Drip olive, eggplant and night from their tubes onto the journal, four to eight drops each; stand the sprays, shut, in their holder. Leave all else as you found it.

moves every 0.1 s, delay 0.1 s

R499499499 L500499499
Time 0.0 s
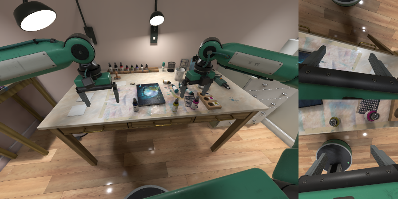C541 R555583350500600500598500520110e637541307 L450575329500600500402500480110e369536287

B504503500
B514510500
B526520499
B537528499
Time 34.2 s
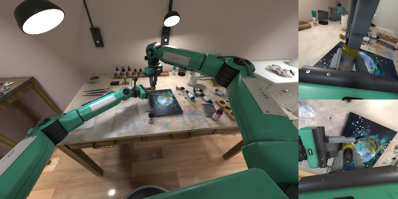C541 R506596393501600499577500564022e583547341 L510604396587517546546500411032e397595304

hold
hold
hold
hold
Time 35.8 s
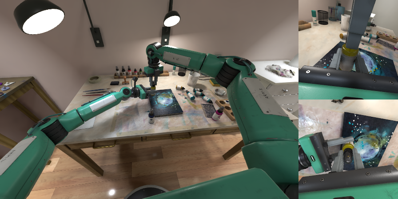C541 R506596393501600499593500538022e583546341 L510604396587518546546500411032e397595304

R499499499501556501500e498496500
R499499499501557501500
R499499499501557501500
R499499499501557501500
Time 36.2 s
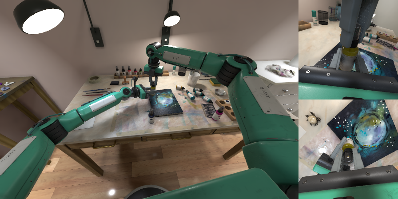C541 R506596393501600499586499450022e583544341 L510604396587517546546501411032e397595304

R500499500501557501500
R499499500501556501500
R499499500501556501500e498495500
R499499499502557500500
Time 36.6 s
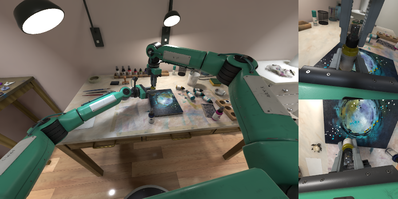C541 R506596393500600499533499406022e583544341 L510604396587518546546501411032e397595304

R499499499502557500500
R499500499501557501500
R500500500501557501500
R500499500502557500500e497495500
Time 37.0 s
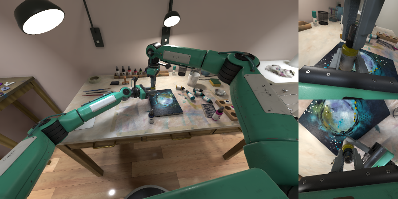C541 R506596393500600499454499411022e583542340 L510604396587517546546501411032e397595304

R499499500502557500500
R499499499501556500500
R499499500501556500500
R500499500501557500500e497493499
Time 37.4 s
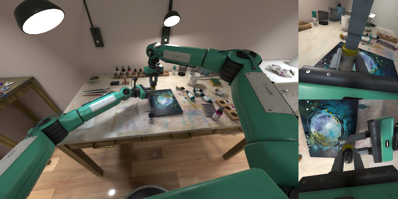C541 R506596393500600499404500472022e583539340 L510604396587517546546500411032e397595304

R500500500501557500500
R500499499501557500500
R500499499501557500500
R499499500501557500500
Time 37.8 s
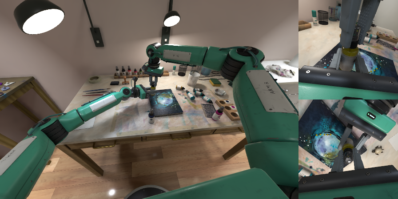C541 R506596393500600499419500559022e583536339 L510604396587517546546500411032e397595304

R499499500501557500500
R499499500501557500500e494491499
R500499499501557500500
R500499499501553500500
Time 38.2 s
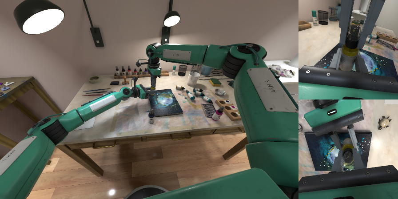C541 R506596393500600499477501597022e582533338 L510604396587517546546500411032e397595304

R500499499501534501500
R500499500501513501500
hold
R499499499
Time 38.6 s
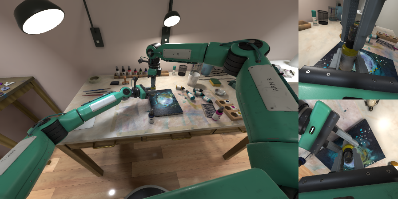C541 R506596393500600500527500596022e582531338 L510604396587518546546500411032e397595304

R499499499501500500500
hold
hold
hold
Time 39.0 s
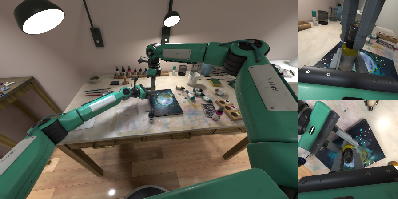C541 R506596393500600500527500596022e581531338 L510604396587517546546500411032e397595304

R500499499500500500512
hold
hold
hold
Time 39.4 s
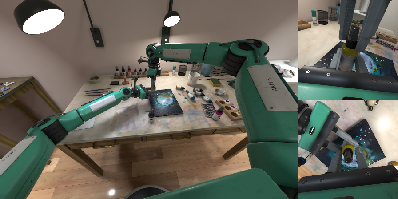C541 R506596393500600499527501596034e581531338 L510604396587517546546500411032e397595304

R500499499501489500500
R500499499501468500500
R500499499500451500500
R500499499500445500500
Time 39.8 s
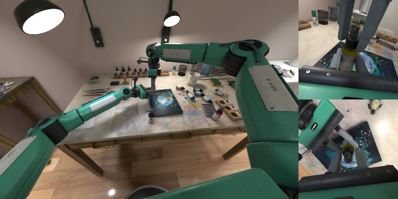C541 R506596393500600500508500600034e582532338 L510604396587517546546500411032e397595304

R500499499500445500500
R500499499500445500500
R500499499500445500500e498506502
R500499499500444500500
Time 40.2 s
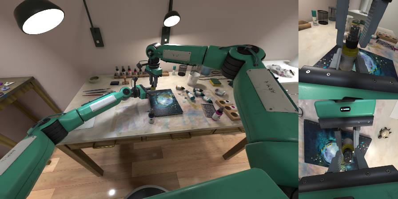C541 R506597393500600500435501576034e582536339 L510604396587517546546500411032e397595304

R500499498500444500500
R500499499500445500500
R500499499501445501500
R499499499501445501500
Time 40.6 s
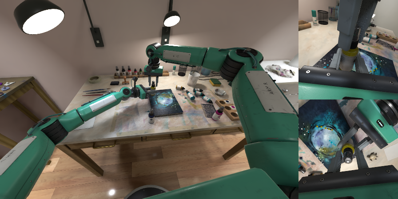C541 R506596393501600499400501507034e583538340 L510604396587517546546500411032e397595304

R499499499500445500500
R500499499500445500500e496504502
R500499498500444500500
R500498498501444500500
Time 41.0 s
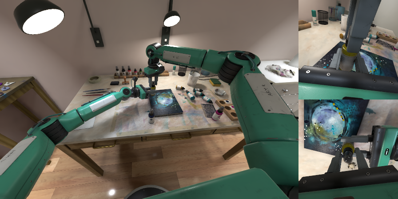C541 R506597393500600499425500434034e583541340 L510604396587517546546500411032e397595304

R500499499500444500500
R500499499500445500500
R499500499500445500500
R500499499500445500500
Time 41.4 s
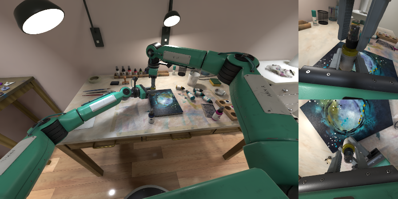C541 R506596393500600500495500400034e583543340 L510604396587517546546500411032e397595304

R500498499500457500500e497502501
R500499499500478500500
hold
R500499499500499500500
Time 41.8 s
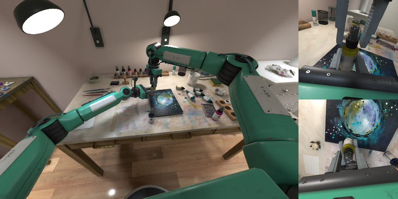C541 R506596393500600500551499414034e583543341 L510604396587517546546500411032e397595304

hold
hold
hold
hold
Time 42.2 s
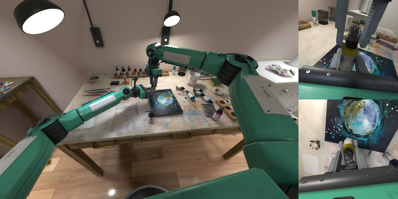C541 R506596393500600499552499415034e583544341 L510604396587517546546500411032e397595304

R499499499501500500466
hold
R500499498
hold
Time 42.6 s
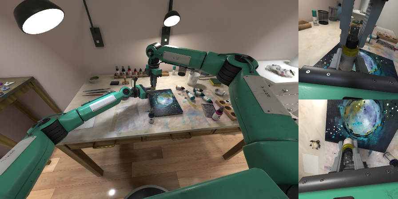C541 R506596393500600500552500415023e583543341 L510604396587517546546500411032e397595304

R500499499500501500500
R500499499500514500500
R499499499500535500500
R499499499500550500500
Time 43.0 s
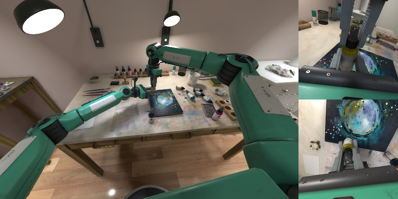C541 R506596393500600500546500411022e584543340 L510604396587517546546500411032e397595304

R499499499500555500500
R499499499500555500500
R500499499500556501500e498495500
R499499499501556501500
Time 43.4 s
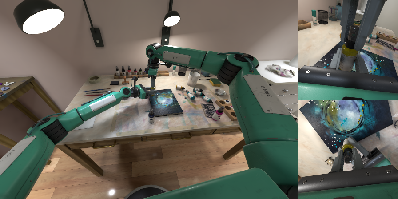C541 R506596393501600499473500404022e583542340 L510604396587518546546500411032e397595304

R499499499501556501500
R499499499501555501500
R499499500501555501500
R499499499501556501500
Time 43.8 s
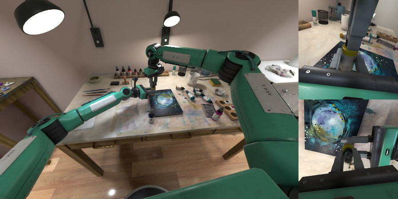C541 R506597393501600499413501452022e583540340 L510604396587518546546501411032e397595304

R499499499501556501500e498494499
R499499499501556501500
R499499500501555501500
R499499500501555501500
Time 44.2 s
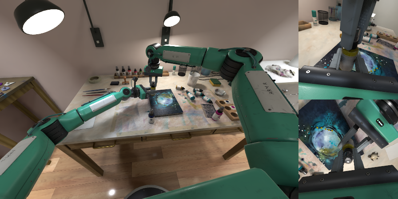C541 R506597393501600499404501529022e582537339 L510604396587518546546501411032e397595304

R500499500502556500500
R500499500502556500500
R500500500502556500500e498493498
R499500500502548500500
